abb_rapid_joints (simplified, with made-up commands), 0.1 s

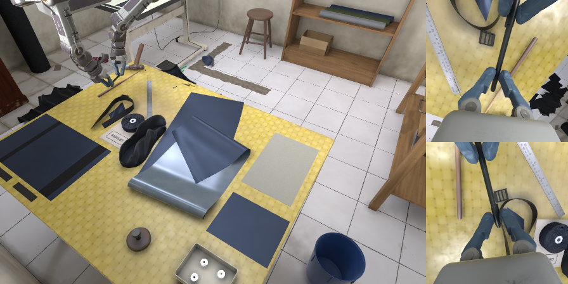R joints 107 -6 0 116 -26 14 -118, 291 -103 100, 6 41 -91, 88 42 24, 11. L joints 84 6 56 113 42 29 -59, 251 -12 101, 14 -30 -94, -91 -41 0, 7. Torso joints 589. Base. Camera 1388 -624 846, -45 53 -72, 76 65 0
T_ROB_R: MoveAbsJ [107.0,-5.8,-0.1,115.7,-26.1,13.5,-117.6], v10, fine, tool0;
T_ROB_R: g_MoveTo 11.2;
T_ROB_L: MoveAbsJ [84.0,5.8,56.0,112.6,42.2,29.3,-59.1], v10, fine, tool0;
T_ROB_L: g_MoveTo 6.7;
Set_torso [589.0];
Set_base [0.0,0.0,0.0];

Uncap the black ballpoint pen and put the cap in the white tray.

T_ROB_R: MoveAbsJ [106.9,-4.7,-1.4,115.3,-27.1,12.6,-118.9], v60, fine, tool0;
T_ROB_R: g_MoveTo 0.0;
T_ROB_L: MoveAbsJ [84.0,5.8,56.1,112.5,42.3,29.2,-59.1], v10, fine, tool0;
T_ROB_L: g_MoveTo 0.1;
Set_base [0.2,0.1,0.0];
